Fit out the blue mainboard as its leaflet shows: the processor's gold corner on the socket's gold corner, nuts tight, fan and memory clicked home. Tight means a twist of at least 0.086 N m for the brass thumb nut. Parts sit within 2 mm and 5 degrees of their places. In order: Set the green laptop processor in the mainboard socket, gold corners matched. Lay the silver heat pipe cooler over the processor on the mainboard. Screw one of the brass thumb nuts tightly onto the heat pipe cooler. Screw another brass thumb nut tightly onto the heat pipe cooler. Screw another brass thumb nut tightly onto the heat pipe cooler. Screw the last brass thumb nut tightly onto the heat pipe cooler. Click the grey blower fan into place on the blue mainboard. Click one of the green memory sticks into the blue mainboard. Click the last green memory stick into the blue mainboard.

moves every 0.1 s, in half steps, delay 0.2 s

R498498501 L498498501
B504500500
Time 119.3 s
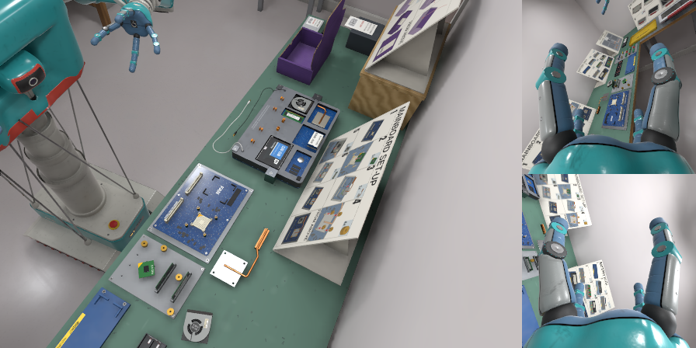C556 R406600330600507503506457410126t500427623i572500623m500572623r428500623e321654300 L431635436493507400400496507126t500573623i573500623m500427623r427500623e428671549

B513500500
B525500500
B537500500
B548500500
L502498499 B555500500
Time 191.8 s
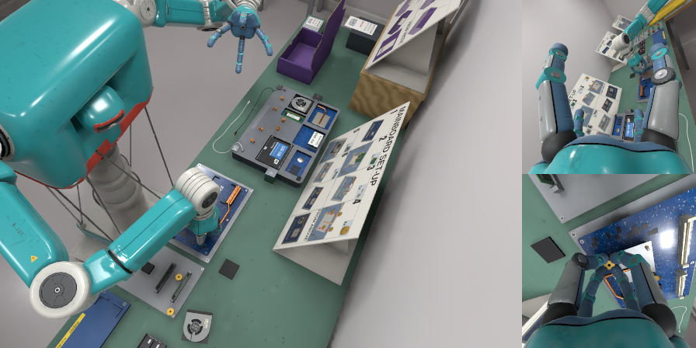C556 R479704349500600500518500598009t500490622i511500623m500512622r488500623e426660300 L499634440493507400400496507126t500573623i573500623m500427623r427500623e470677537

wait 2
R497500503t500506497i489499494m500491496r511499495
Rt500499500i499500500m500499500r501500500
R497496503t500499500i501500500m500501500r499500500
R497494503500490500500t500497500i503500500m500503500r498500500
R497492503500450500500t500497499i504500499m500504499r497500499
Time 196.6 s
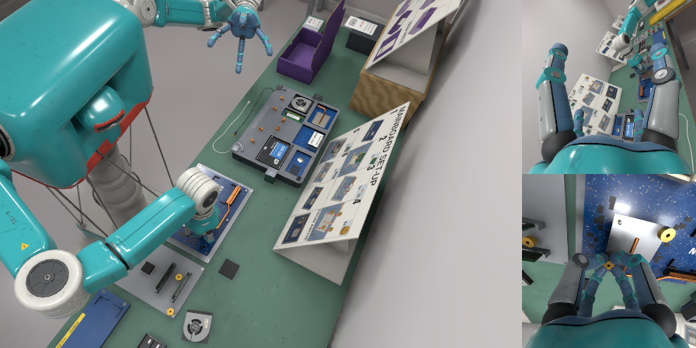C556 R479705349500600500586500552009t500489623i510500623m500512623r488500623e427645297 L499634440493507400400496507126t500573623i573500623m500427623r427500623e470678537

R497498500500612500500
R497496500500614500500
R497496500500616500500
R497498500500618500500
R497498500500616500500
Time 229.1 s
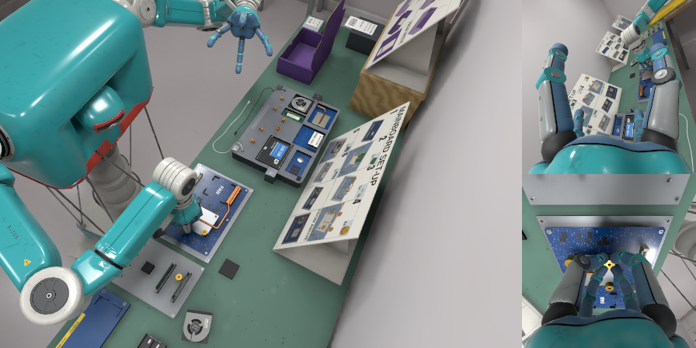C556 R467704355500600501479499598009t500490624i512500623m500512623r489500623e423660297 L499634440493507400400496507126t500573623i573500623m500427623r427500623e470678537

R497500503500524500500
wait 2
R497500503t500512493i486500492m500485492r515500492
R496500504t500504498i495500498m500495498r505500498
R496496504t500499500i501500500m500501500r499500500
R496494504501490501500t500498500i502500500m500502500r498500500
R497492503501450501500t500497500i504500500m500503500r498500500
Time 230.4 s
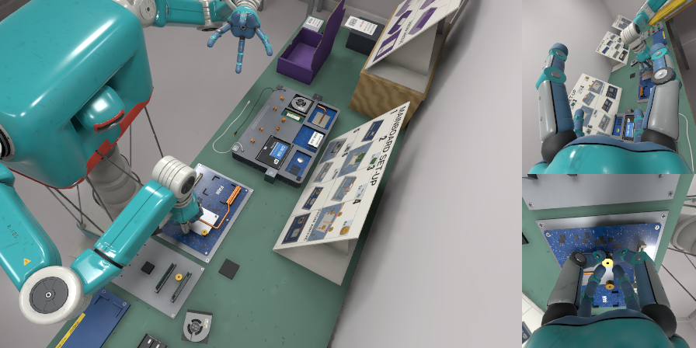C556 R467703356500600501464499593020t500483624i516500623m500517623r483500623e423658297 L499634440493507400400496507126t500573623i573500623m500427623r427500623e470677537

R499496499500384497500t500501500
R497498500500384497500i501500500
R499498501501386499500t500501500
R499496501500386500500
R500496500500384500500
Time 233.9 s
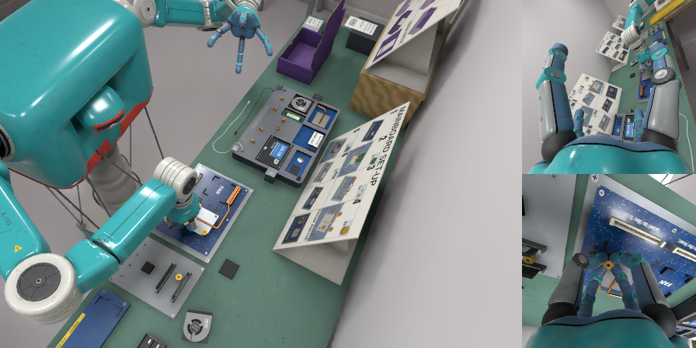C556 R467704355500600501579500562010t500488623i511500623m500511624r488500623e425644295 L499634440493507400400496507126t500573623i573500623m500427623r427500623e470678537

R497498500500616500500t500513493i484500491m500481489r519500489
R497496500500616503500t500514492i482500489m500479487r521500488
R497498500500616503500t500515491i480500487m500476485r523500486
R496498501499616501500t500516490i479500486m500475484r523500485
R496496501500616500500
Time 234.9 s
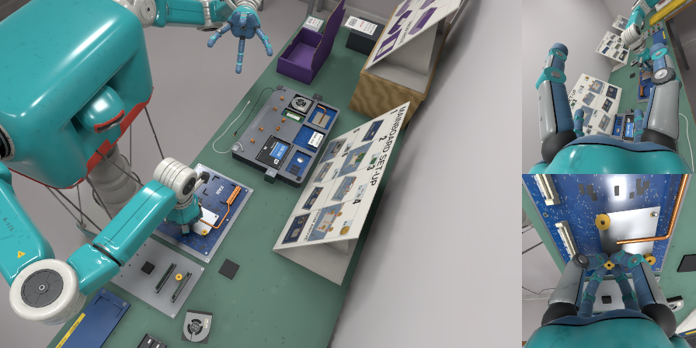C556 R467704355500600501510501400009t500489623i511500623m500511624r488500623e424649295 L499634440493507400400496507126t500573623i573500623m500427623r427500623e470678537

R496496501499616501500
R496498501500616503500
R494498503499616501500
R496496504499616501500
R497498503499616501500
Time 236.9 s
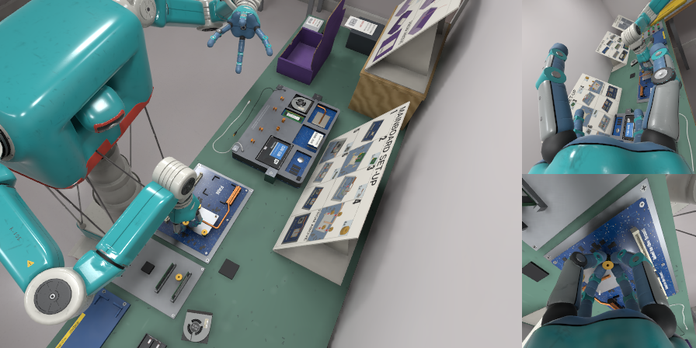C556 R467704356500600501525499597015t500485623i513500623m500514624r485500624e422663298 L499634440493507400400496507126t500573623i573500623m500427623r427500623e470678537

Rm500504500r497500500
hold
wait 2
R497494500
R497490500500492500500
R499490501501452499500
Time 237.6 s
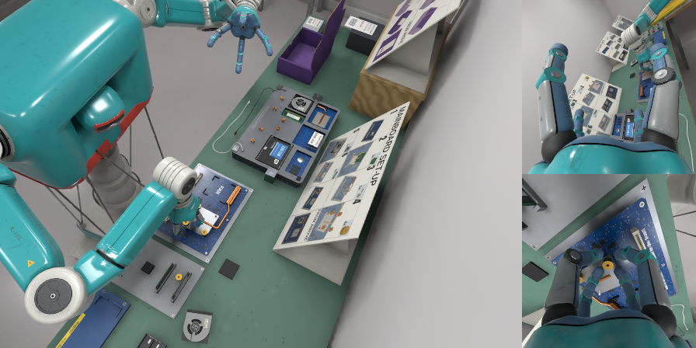C556 R467704356500600501525499597027t500480623i519500623m500520623r480500623e423663298 L499634440493507400400496507126t500573623i573500623m500427623r427500623e470678537

R500492500501408499500
R500494500501388499500
R500496500501384499500
R499498501501384499500
R499496501500384500500
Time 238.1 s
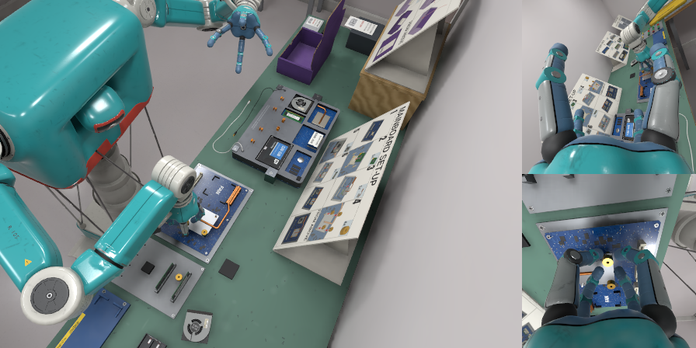C556 R467703355500600501468499595027t500480623i519500623m500520623r480500623e423660297 L499634440493507400400496507126t500573623i573500623m500427623r427500623e470678537

R497498500500384497500
R500496500501384499500
R500496500501384499500
R499498501501384499500
R497498500500384497500
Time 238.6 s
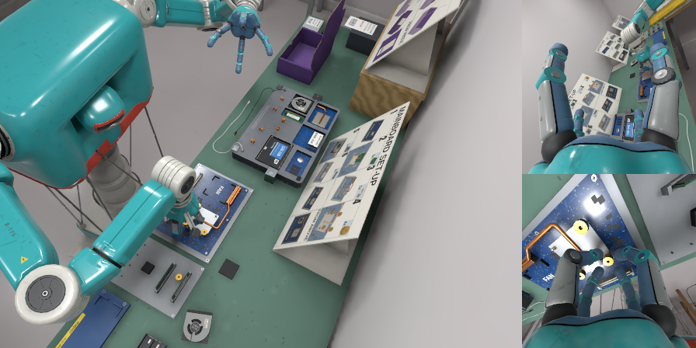C556 R467703355500600501401500515027t500480623i519500623m500520623r480500623e423655296 L499634440493507400400496507126t500573623i573500623m500427623r427500623e470678537

R499496499500384497500
R500496500500384500500
R499498501500384500500
R499498501501386499500
R499498501501386499500
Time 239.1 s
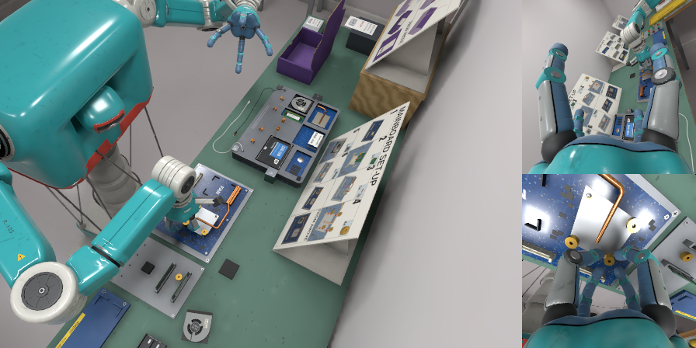C556 R467703355500600501442501419027t500480623i519500623m500520623r480500623e424651295 L499634440493507400400496507126t500573623i573500623m500427623r427500623e470678537

R500496500501384499500
R500496500501382499500
R497498500501384499500
R497498500500384500500
R500496500499384499500
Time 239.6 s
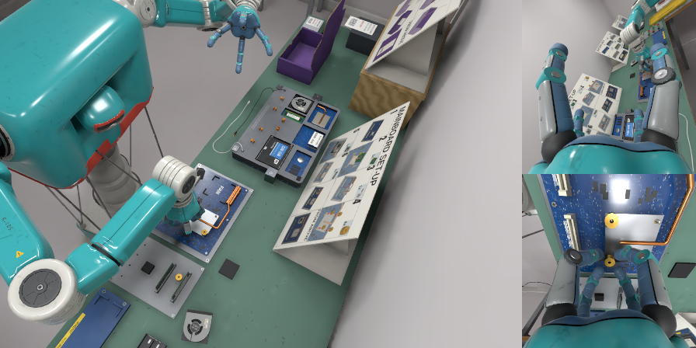C556 R467703356500600502545502411027t500480623i519500623m500520623r480500623e424648295 L499634440493507400400496507126t500573623i573500623m500427623r427500623e470678537

R501496501500384497500
R499498501501384499500
R497500500500384500500
R499504499500384500500
R500506500501392499500t500505500i497500501m500496500r504500500
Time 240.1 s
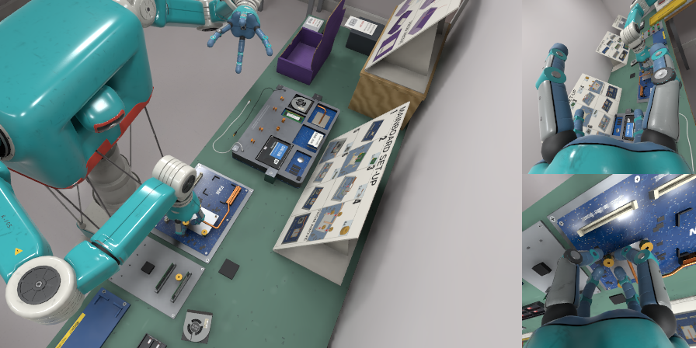C556 R467703356500600501600500499027t500480623i519500623m500520623r480500623e425646295 L499634440493507400400496507126t500573623i573500623m500427623r427500623e470678537

R499504501501432499500i496500501m500495500r505500500
Rt500505500i496500500m500495500r505500500
Rt500505500i494500500m500495500r505500500
Rt500505500i494500500m500495500r505500500
Rt500505500i494500500m500495500r501500500
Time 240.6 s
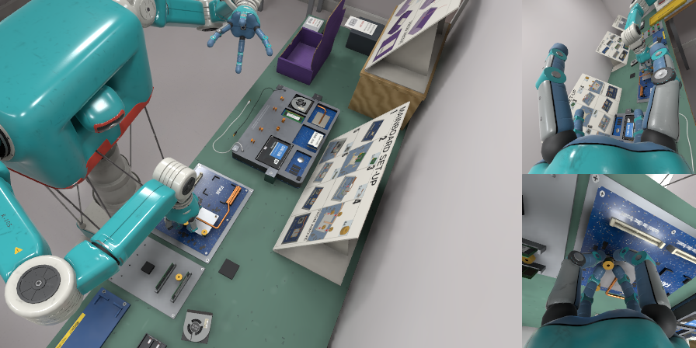C556 R467705356500600501574499567018t500485623i517500624m500516623r484500623e425645295 L499634440493507400400496507126t500573623i573500623m500427623r427500623e470678537

Rt500500499i494500499m500499499
Rt500502499i497500499m500497499r503500499
R500498500t500508495i490500494m500489494r513500494
Rt500513493i484500490m500482490r519500490
Rt500513493i483500490m500482490r519500490
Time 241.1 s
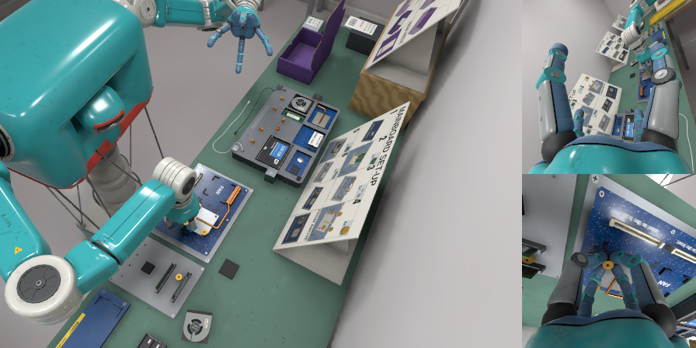C556 R467704356500600501575499567013t500487624i511500624m500513624r485500624e425645295 L499634440493507400400496507126t500573623i573500623m500427623r427500623e470678537

Rt500512494i484500491
R499496501500506500500
R499496501500548500500i484500490r518500490
R499498501499592501500t500513493i483500490m500482490
R499498501499612501500
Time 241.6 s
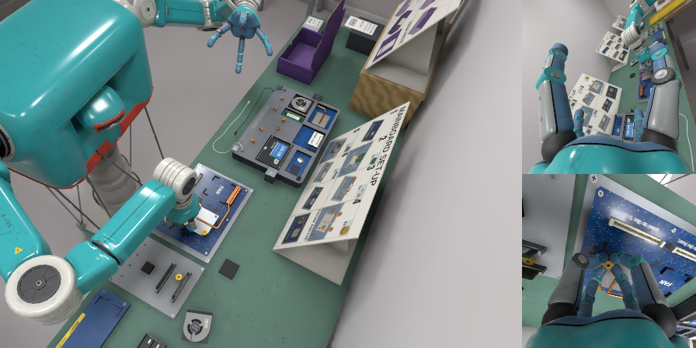C556 R467705356500600501579499562010t500489623i510500623m500512623r487500623e425645295 L499634440493507400400496507126t500573623i573500623m500427623r427500623e470678537

R497496500500616500500t500514492i481500488m500481488r520500488
R497496500500616500500t500515492i479500487m500478487r522500487
R497498500499616501500t500516491i478500486m500477486r523500486
R497498500500616503500
R497498500501616501500i478500485m500477485
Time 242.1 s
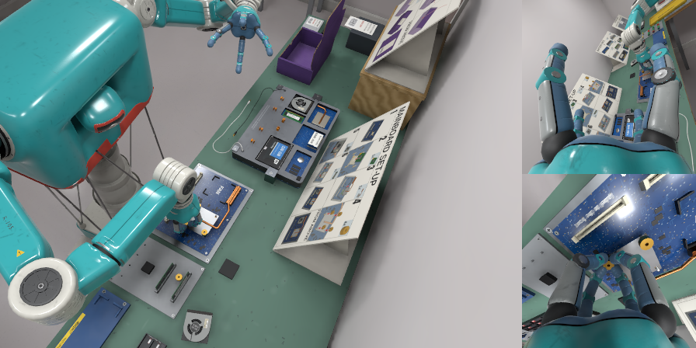C556 R467705356500600501593501462009t500489623i510500623m500512623r488500623e424648295 L499634440493507400400496507126t500573623i573500623m500427623r427500623e470678537

R496498501499616501500
R494496500499616501500
R494498500499616501500
R496498501499616501500
R494498503500616503500
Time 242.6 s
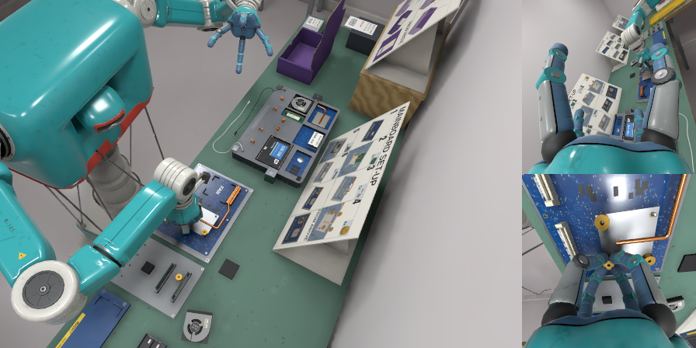C556 R467705355500600501508501400009t500489623i510500623m500512623r488500623e424651295 L499634440493507400400496507126t500573623i573500623m500427623r427500623e470678537

R494498503501616501500
R494498503500616500500
R494498503499616501500
R494498503500616503500
R494498503500616503500
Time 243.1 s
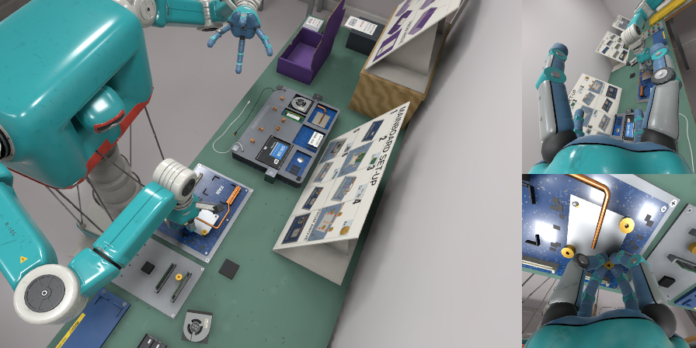C556 R467705355501600501415501447009t500489623i510500623m500512623r488500623e423654296 L499634440493507400400496507126t500573623i573500623m500427623r427500623e470678537

R496498504499616501500
R496498504499616501500
R496498504499614501500
R496498504500616503500
R496498504500616500500e500506503
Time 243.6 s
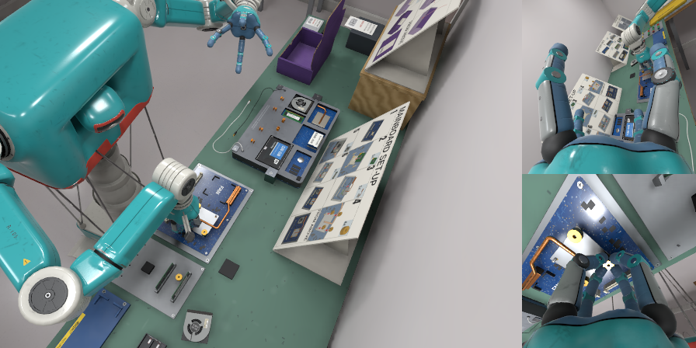C556 R467705355500600501414500551009t500489623i510500623m500511623r488500623e423659297 L499634440493507400400496507126t500573623i573500623m500427623r427500623e470678537

R497498503500616500500e501490499
R497498503499616501500
R497498503500608503500t500513493i483500490m500483490r517500490
R497496503501568501500t500504498i494500497m500494497r506500497
R497496503500524500500t500499500i501500500m500501500r499500500
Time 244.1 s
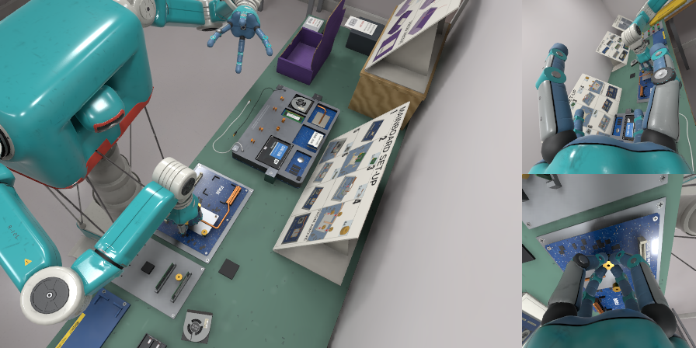C556 R467705355500600501506499600009t500489623i510500623m500511623r488500623e423660297 L499634440493507400400496507126t500573623i573500623m500427623r427500623e470677537

Rt500498500i502500500m500502500r498500500
Rt500497500i503500500m500503500r498500500
Rt500496499i504500499m500504499r497500499
Rt500493499i508500500m500506500r494500499
Rt500495499
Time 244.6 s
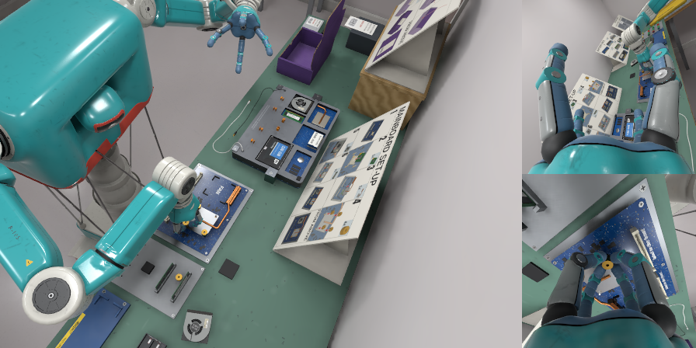C556 R467704356500600501525499597015t500486624i512500623m500514623r484500624e423661298 L499634440493507400400496507126t500573623i573500623m500427623r427500623e470677537

Rt500497500r497500500
hold
hold
Rr501500500
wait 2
R500494500
R500490500500492500500
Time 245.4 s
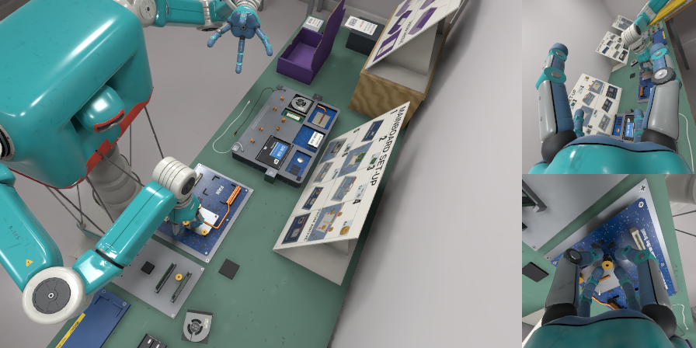C556 R467704356500600501525499597026t500480623i520500623m500520623r480500623e423661298 L499634440493507400400496507126t500573623i573500623m500427623r427500623e470677537

R499490499501452499500
R497492500501410499500
R499496501501390499500
R500496503501388499500
R500496500500386500500
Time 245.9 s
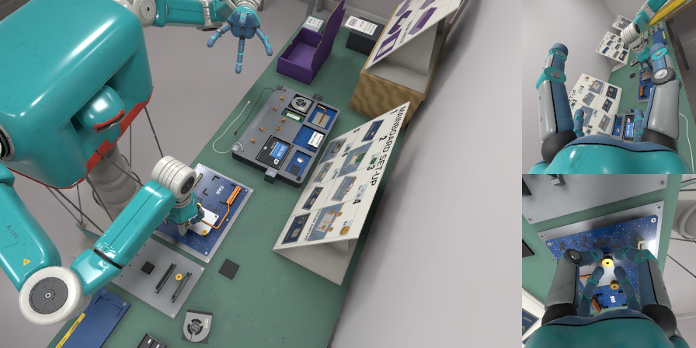C556 R467703356500600501480499598026t500480623i520500623m500520623r480500623e423659297 L499634440493507400400496507126t500573623i573500623m500427623r427500623e470677537

R499496499500386497500
R499498499500386497500
R499498501501386499500
R499496501501388499500
R499496501501386499500
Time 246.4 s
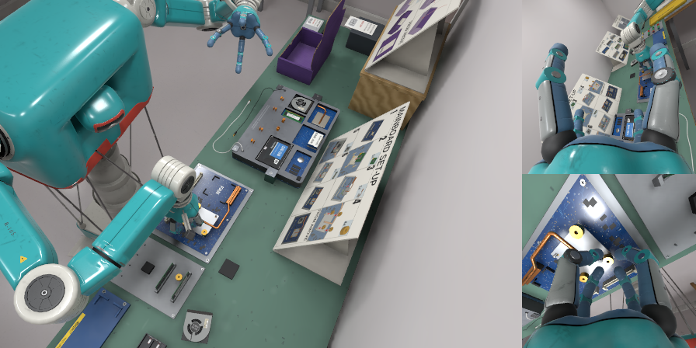C556 R467703355500600501404500529026t500480623i520500623m500520623r480500623e423655296 L499634440493507400400496507126t500573623i573500623m500427623r427500623e470677537

R500498500500386500500
R500498500499386499500
R499498501501388499500
R497496500501386499500
R499496499501386499500
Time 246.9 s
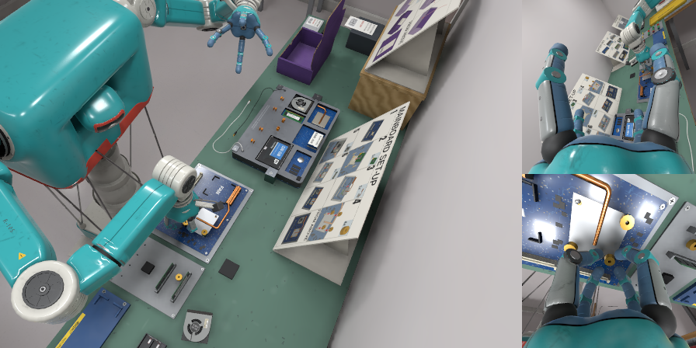C556 R467703356500600501429501430026t500480623i520500623m500520623r480500623e424651296 L499634440493507400400496507126t500573623i573500623m500427623r427500623e470677537

R500498500501386499500
R499498501501386499500
R499496501501386499500
R499496501500386497500
R500498500500388497500
